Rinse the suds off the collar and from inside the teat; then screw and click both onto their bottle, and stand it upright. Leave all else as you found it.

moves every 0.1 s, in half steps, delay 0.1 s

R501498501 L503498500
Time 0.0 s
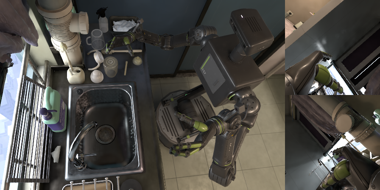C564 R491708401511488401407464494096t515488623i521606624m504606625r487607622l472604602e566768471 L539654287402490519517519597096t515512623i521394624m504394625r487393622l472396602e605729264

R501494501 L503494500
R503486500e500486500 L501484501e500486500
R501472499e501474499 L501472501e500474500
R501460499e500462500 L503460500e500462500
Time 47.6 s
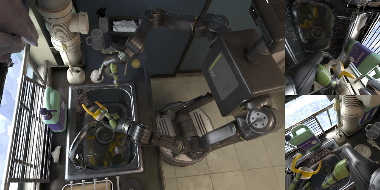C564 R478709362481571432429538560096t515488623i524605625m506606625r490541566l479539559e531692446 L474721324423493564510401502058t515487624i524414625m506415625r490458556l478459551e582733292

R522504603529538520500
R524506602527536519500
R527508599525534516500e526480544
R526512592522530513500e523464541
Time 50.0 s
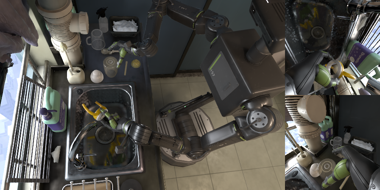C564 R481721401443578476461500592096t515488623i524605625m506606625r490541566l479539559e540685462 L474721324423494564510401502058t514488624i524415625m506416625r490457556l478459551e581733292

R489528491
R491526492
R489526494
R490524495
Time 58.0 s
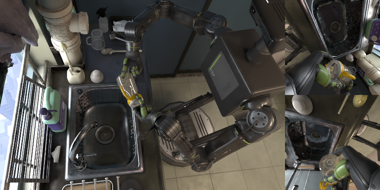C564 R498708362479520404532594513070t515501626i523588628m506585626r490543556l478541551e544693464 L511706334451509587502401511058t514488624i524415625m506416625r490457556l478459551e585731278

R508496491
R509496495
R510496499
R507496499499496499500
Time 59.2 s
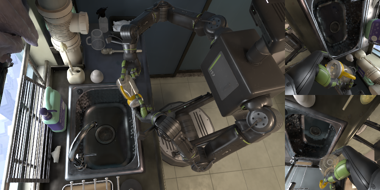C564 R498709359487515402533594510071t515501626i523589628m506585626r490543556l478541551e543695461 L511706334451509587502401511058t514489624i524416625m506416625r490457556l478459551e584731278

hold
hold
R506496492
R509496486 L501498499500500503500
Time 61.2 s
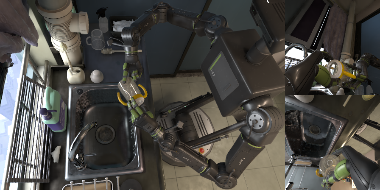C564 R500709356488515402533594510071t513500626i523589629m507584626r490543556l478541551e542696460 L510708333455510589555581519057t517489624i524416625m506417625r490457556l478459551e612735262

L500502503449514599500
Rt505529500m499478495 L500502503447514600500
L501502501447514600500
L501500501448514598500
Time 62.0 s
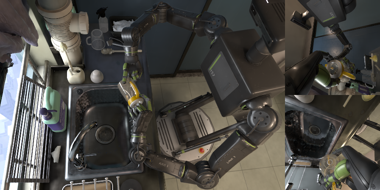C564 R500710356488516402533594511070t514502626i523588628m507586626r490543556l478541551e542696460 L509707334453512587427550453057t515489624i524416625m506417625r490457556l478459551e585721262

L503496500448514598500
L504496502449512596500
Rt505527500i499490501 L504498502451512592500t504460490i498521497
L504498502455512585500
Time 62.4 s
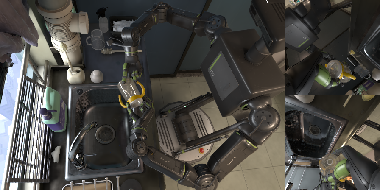C564 R500709356488516402533594511071t516502626i523591628m506586626r490543556l478541551e542696460 L510706334451512587415473456057t515490624i524417625m506418625r490457556l478459551e579712257

L504498502460510576500
L504500502465508566500
L504500502471508555500
Rt502527500i500493501 L504500502475506547500
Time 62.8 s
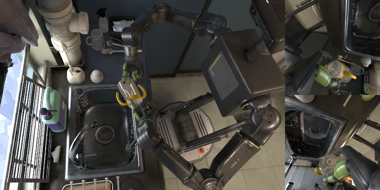C564 R500709356488515402533594511071t517502626i522590628m506585626r490543556l478541551e542696460 L510706334451510587445419478057t518490624i524417625m506419625r490457556l478459551e580706251

L504500502479504540500
L504500502481504536500
Rt500527500i500490501 L504500502483504532500
L504500502483504532500
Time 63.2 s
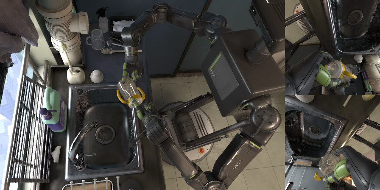C564 R499709356487515402533594510071t517502626i522591628m506585626r490543556l478541551e542696460 L510706334451509587467406491057t518490624i524417625m506419625r490457556l478459551e582705249

R501496499499500499500 L504502502483504532500
Ri500493501 L503502500481504533500
L503500500481504533500
L503500500481504533500
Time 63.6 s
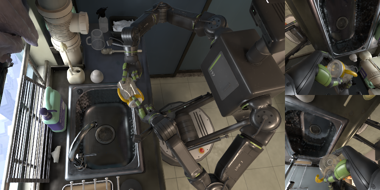C564 R499709356487514402533594509071t514502626i523590628m506585626r490543556l478541551e542696460 L511706334451508587490401504057t524490624i523417625m505420625r490457556l478459551e583704248

L501502501481504533500
L501502501483504532500t491459490i500522497
L501500501486502526500
Rt508528500 L500498500489500518500t486459490m501516496
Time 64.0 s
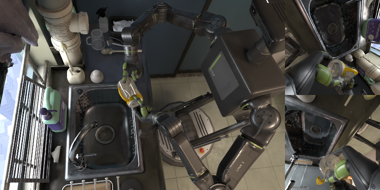C564 R499709356487513402532594508071t511501626i524590628m507585627r490543556l478541551e542696460 L511706335452508587512402515056t530490624i522417625m505422625r490457556l478459551e586705246

L500498500491500514500
L500500500491502514500t484458490
Rt511528500 L500500500491502514500
L500500500491500514500t483458490
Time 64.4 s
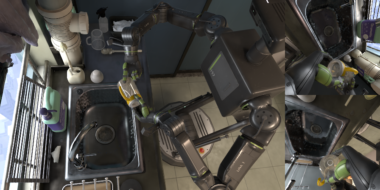C564 R499709356487513402531595508071t510501625i524590628m507585627r490543556l478541551e542696460 L511706335453508588522404520056t530490624i522417625m504423625r490457556l478459551e587705246

Rt513529500i498492500 L500500500491500514500
L500498500491500516500t481458489m502515495
L499498501491500516500
Rt514529500i498496500m497476493 L500498500492500515500t480458489
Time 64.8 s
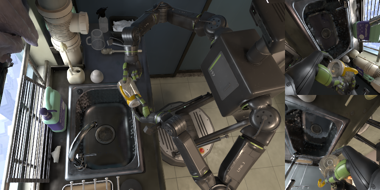C564 R499709356487512402531595508069t510502625i523587628m508585627r490543556l478541551e542696460 L511706335452507588528407523056t530490624i522417625m504422625r490457556l478459551e588706245

L500500500491502514500
Rt516529500 L500500500489502515500t479458489
R501496499500500500500 L503496500501500499500
Rt514530498i499494500m498477494
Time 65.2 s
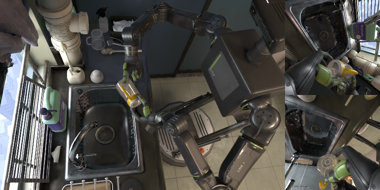C564 R499709356487513402531595508066t513504626i522587628m506582626r490543556l478541551e542696460 L511707334452508588534410527057t522490625i523417625m505420625r490457556l478459551e588706245

Li500521497m502520494
Lt492459489
hold
Rt509519500i499495500m499485497 L504498502t493459489
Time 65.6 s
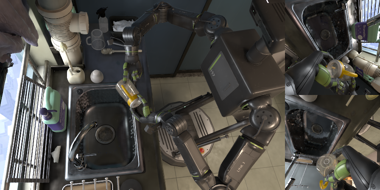C564 R499708356487512402529595508066t513504626i522587628m505583626r490543556l478541551e543696460 L511707334452508587530408525057t518490625i525417625m506419625r490457556l478459551e588706245

Rt502504500i500499500m500496499
Rt500498500i500502500m500501500 Lt495459489
Rt501497501i500503501m500503500
Ri500503500 Lt501460490m499522494
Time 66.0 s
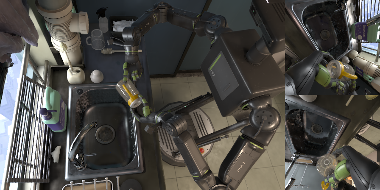C564 R499708356487512402530595508070t511502625i522589628m506586626r490543556l478541551e543696460 L511707334452508587531408526057t513490624i526417625m508418626r490457556l478459551e588706245

Ri500499500 L504498502501500501500t506460490i496520497
R497500505t503494499i500506499m500511499r500499502l500499502 Lt509460490
R487502522t504490498i501508499m500520499r500497503l500499504 Lt510460490
R478502536t504488497i502511498m501519498r500498506l500499503 L504498499500502500500
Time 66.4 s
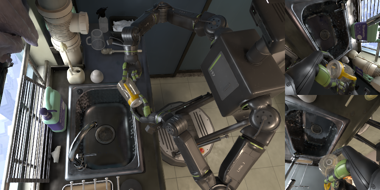C564 R498709358487512402531595508086t514495625i522596627m505597626r490541558l478541553e543696461 L511707335452507587532408525057t515490624i525417625m507418626r490457556l478459551e588706245

R480500534t501495498i502507498m501508499r500499504l501499505 L510504496493504501500
R486500526t500499500m501499500l501499504 L520512498483508505500t506459490i497521497m499522494
R492502521503500503500i500503499r500500502l501499504 L533524510467512508500
R497508527509496508500t500508501i500496499m500491500r500500504 L537526526454516511500
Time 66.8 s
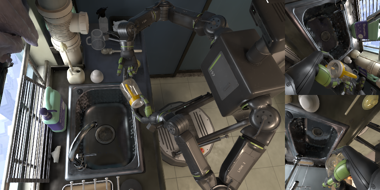C564 R494709364487513402531595508096t515490624i524600626m506605625r490540562l479539558e544695462 L514709335455515588534412532057t520490625i524417625m506419625r490457556l478459551e588705245

R506524543526488517500i500493499m500489500r500500504 L524516554448518511500
R516540558541482525500m500495500 L509504570447520510500
R524548567552478531500t500504500m500495500 L501496561445524504500
R529550568559474533500t500507501i500499501m500496500 L502492538442528498500t503458489m500519494
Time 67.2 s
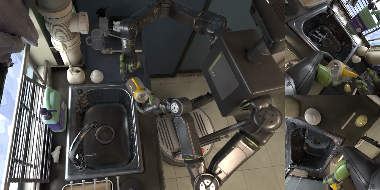C564 R496717374493532406515594531082t515498625i524593625m506596625r490540566l479539559e546692466 L518714346466545582546432557057t522490625i524417625m506420625r490457556l478459551e575702253

R529544560558476532500t500501500i500501500m500499500 L507492517440530492500
R527538551554478527500t499500500m500499500 L513494502440532489500
R524532548551478524500t500498499 L513496494441532488500e455426546
R525530550553476523500 L515500490440532489500e461404543
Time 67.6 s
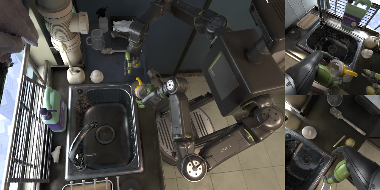C564 R501727388496566425487574566078t515500625i524593625m506594625r490540566l479539559e548688469 L520715349486579559557458570057t524490624i523417625m506420625r490457556l478459551e559687265

R529526557554476522500 L515502487438532488500e465382548
R533520564558474523500 L515502484441530488500e475378557
R536516570561472523500 L516504485448528490500e485398556
R536514570560472522500 L515506487455524492500e491428553
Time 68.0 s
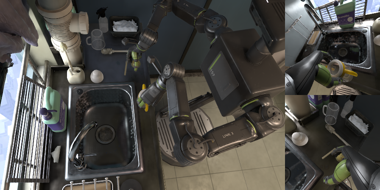C564 R507734405492592462460532586078t515500624i524594625m506593625r490540566l479539559e550686471 L524717344504599516572486567057t524490624i523417625m506420625r490457556l478459551e552660278

R532510563551476519500 L512508489466518492500e495452545
R527510551540482515500 L509512492478512496500e497468535
R519514531525488510500 L506516495487506498500e497484524
R510516515514494504500 L503516497493504498500e496502514
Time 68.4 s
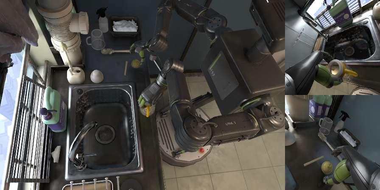C564 R511737416485598489447502585078t515500624i524594625m506593625r490540566l479539559e553685473 L526719342509600497578495562057t524490624i523417625m506420625r490457556l478459551e551653285

R504510504 L501508499497502500500
hold
hold
R500514500 L506506495505500506500
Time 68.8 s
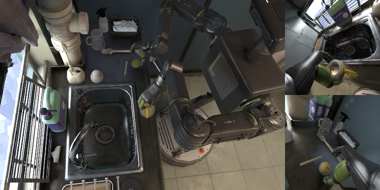C564 R512739418484598492446498584078t515500624i524594625m506593625r490540566l479539559e553686474 L526721342509599495579496561057t524490624i523417625m506420625r490457556l478459551e550653286

R499530501 L506516492509500510500
R499536501 L506520489511500512500t499458489i498522497m500518495
R497532500 L506516489509500510500
R500528500 L505510493
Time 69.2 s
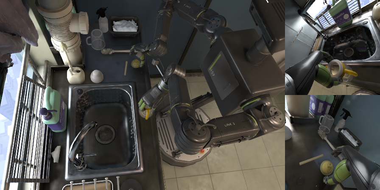C564 R511746418485598492446498584078t515500624i524594625m506593625r490540566l479539559e554688473 L526725341502600501579498561057t524490624i523417625m505420625r490457556l478459551e551655283

R500524500 L503502497503500503500
R500522500
R500520497
R502510496
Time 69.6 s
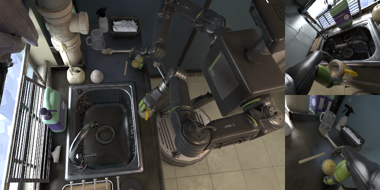C564 R511751418484598492446498584078t515500624i524594625m506593625r490540566l479539559e554690473 L527726340500600503579498561057t524490624i523417625m505420625r490457556l478459551e551656282

hold
Rm500500501
hold
L501498499t498461491i499520497m500517496
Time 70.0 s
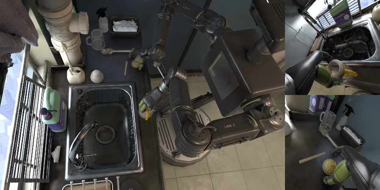C564 R511752418484598493446497584079t515500624i524594625m506593625r490540566l479539559e554691472 L527726340500600503579498561057t524490624i523417625m505420625r490457556l478459551e551656282

L501502499t498465493i499518498m501515496
L501504499t498469494i499517498m501514497
L501506499t498471495i499515498m501513497
Rm501500501 L504506499t498472496i499515499m500512498
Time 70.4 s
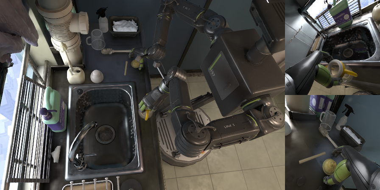C564 R511752418484598493446497584078t515500624i524594625m506593625r490540566l479539559e553691472 L526727340500600503579498561057t523490624i523417625m505420625r490457556l478459551e551656282

R501498499500500500500 L504496499t498474497i499514499m500511498
hold
Rm500501501 Lt499474496
hold
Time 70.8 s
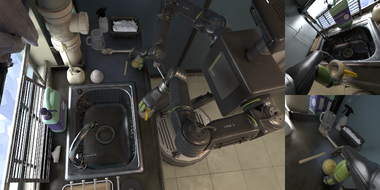C564 R510752418484598493446497584078t515500624i524594625m507593625r490540566l479539559e553691472 L526726340500600503579498561058t522491625i523416625m505419625r490457556l478459551e551656282

hold
L501498499
Rt500506500i500495500m500496500 L501500499t500484499i499508500m500507499
Lt500497500i500501500m500501500
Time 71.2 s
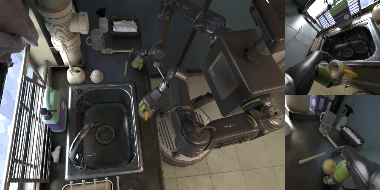C564 R510752418483598493446497584078t515500624i524594625m506593626r490540566l479539559e553691472 L527726340500600503579498561058t522491625i523416625m505419625r490457556l478459551e551656282

Rt500506500i500495500 Lt500502500i500498500m500498500
Rt500506500i500495500m500495499 Lt500504500i500497500m500496500
Rt500506500i500494500 Lt499507500i500493500m500491500r500501501l500501501
Rt500506500i500495500m500495500 Lt496515500i500486500m501482500r500501502l501502503
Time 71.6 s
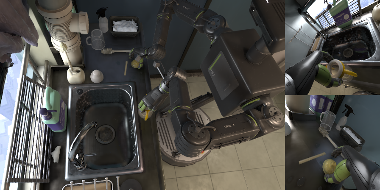C564 R510752418484598493446497584065t515508624i524587625m507589625r490540566l479539559e553691472 L526727340500600503579498561064t522494625i523413625m505416626r490457556l478459551e551656282

Rt500505500i500495500m500495500 Lt495511500i500487500m501486500r500501505l501502505
Rt499504500i500495500 Lt495506499i500494499r500501504
Rt499504500i500495500m500495500 Lr500501507
Rt500504500i500495500m500495500 Li500501500l500500503
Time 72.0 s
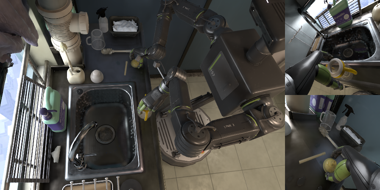C564 R510752418484598493446497584054t515514624i524580625m507585625r490540566l479539559e553691472 L527727340500600503579498561090t517505625i524401625m506401626r490459560l479461555e551656282

Rt500504500i500495500 Lt499500500r500501505l500500504
Ri500495500m500495500 Lr500500502l500500503
Rt500498500i500501500m500495500
Ri500501500
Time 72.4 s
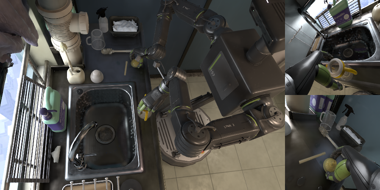C564 R510752418484598493446497584048t515515624i524577625m507580625r490540566l479539559e553691472 L527727340500600503579498561090t516506624i524401625m506401626r490460566l479461559e551656282

Rm500496500
Rt500505500i500497500m499499500
Rt501513499i499494499m499496499r500500498l500500498
Rt501519498i499491499m499494499r500500497
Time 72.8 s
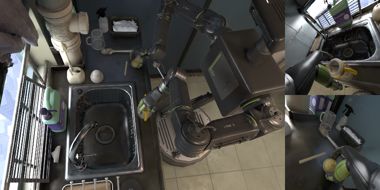C564 R510752418484598493446497584047t515515624i524576625m506577625r490540566l479539559e553691472 L526727340500600503579498561090t516505625i524401625m506401626r490460566l479461559e551656282

Rt501517497m500492498l501500497
Rt501517497i499490498m500491498r500500497
Ri499489498m500490498r500500497l501501497
hold
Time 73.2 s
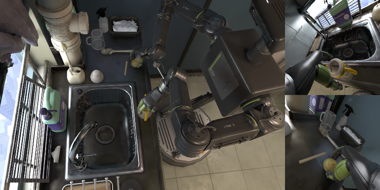C564 R510752418484598493446497584042t515519624i523575625m506576625r490540562l479539556e553691472 L526727340500600503579498561090t516505625i524401625m506401626r490460566l479461559e551656282

Rr500500497l500500498
R501490499i500492499l500500498 L503490497
R501474499t500516497r500501497l500500498 L503470497
R501460499 L501454499
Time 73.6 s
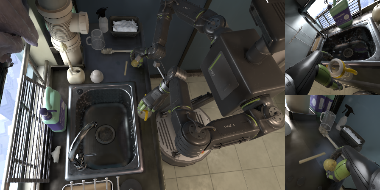C564 R511751418484598493446497584039t515519624i523573625m506574625r490540559l479540553e553691472 L527725340500600503579498561090t516505625i524401625m506401626r490460566l479461559e551656281

R501454499 L503454500
R502454490500496500500r500501499l500501499 L503462497
R500454467497486500500 L502472493
R502458439495472497500 L501476489501498501500
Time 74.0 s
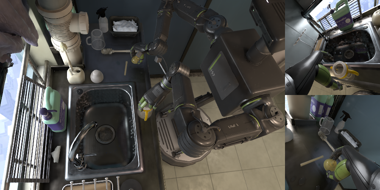C564 R511742417484598492444497583038t514520624i524572625m506574625r490541557l479540552e553688473 L527717340500600503579498561090t516505625i524401625m506401626r490460566l479461559e553651280

R502466412492458497500t502514497r499501499l500501499 L502478485
R503470395492450497500 L503474476503498503500
R504466390493444498500 L502466466502498506500
R506456390497442503500 L503458455504496507500
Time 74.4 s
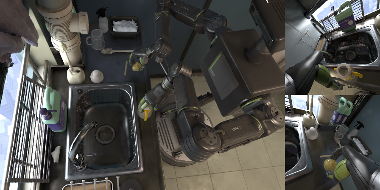C564 R511734395492598482418503557037t514520624i524572625m506574625r490542556l478542551e544690465 L526711335498600504578499562090t516505625i524401625m506401626r490460566l479461559e556647274

R512446393502444506500 L503452444505494509500
R516442398504450507500e441484434 L504448438506494510500
R522444398504460504500e432450424 L504452438506496510500
R527450398503466503500e434436414 L505458442506496510500
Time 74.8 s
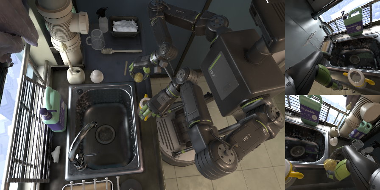C564 R514724375494598483404499526037t515521624i524572625m506574625r490542556l478542551e535689455 L527702325491599508576502565090t516505625i524401625m506401626r490460566l479461559e562643265

R529452397501470501500e443432406 L506464447508496509500
R531458400500472500500e456436405 L509470450509496508500
R528462405500476500500e466450410 L509476450512496508500
R525470419500480500500 L511486450515498508500
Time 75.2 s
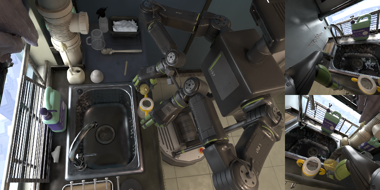C564 R520714353497599484400497505037t515521624i524572625m506574625r490542556l478542551e523675435 L527694313485598514574502567090t516505625i524401625m506401626r490460566l479461559e573642252

R519480437500484500500 L517500453521500508500
R514490458500490500500 L521516460527500506500
R508504479 L524536473528502502500
R505508493499498499500 L522538486523504501500
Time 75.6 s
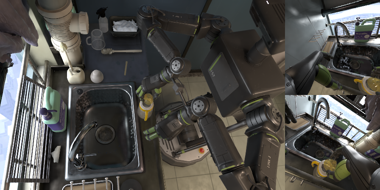C564 R524711341498599484400498495037t515521624i524572625m506574625r490542556l478542551e519671420 L531697304480592532574493567090t516505625i524401625m506400626r490460566l479461559e591652235

L513522497513502502500
hold
Rt501513498m500494499r500501499
Rt501510499i499495499m500496499
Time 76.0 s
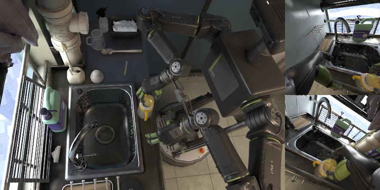C564 R524712340499599484400498494039t515519624i524573625m506574625r490542556l478542551e519671421 L533700303479590538575490565090t516505625i524401625m506400626r490460566l479461559e595655233

hold
hold
R501500504t501514498i499494499 L501500504
Rt501516497i499493498m500494498
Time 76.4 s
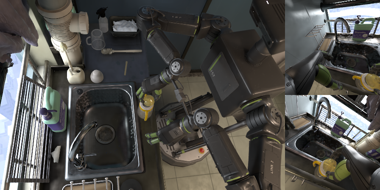C564 R524712341499599484400498494043t514517624i524574625m506575625r490543556l478542551e519672421 L533700303479590538575490565090t516505625i524401625m506400626r490460566l479461559e594655233

Rt502518496i499491498m500492498
Rt502518497
hold
hold
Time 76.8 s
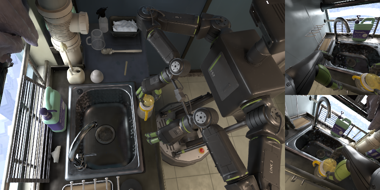C564 R524712341499599484400498494044t514516624i524575625m506576625r490543556l478542551e519672421 L532700304479590538575490565090t516505625i524401625m506400626r490460566l479461559e594655233

R500508503501500501500
R497520503504500502500
R496524501
R497522500503500500500
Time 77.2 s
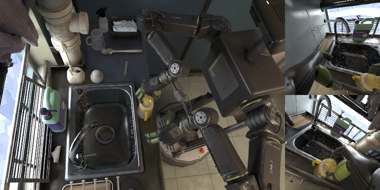C564 R523716341499599486400498494044t514516624i524575625m506576625r490543556l478542551e519673421 L532700304479590538575490565090t516505625i524401625m506400626r490460566l479461559e594655233

R499518501
R501514501
R503512503
R501510501
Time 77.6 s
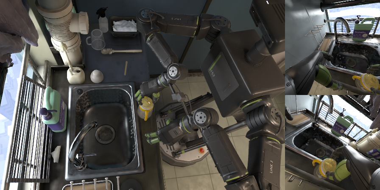C564 R523720341498599486400498494044t514516624i524575625m506576625r490543556l478542551e519675420 L532700304479590538575490565090t516505625i524401625m506400626r490460566l479461559e594655233

R501514501
R503518503
R501516504
hold
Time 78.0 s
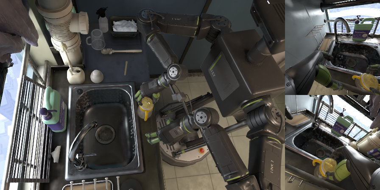C564 R523720341498599486400497494044t515516624i524574625m506575624r490543556l478542551e519675421 L533700304479590538575490565090t516505625i524401625m506400626r490460566l479461559e594655233

hold
R503508503
R503500503
R501494501
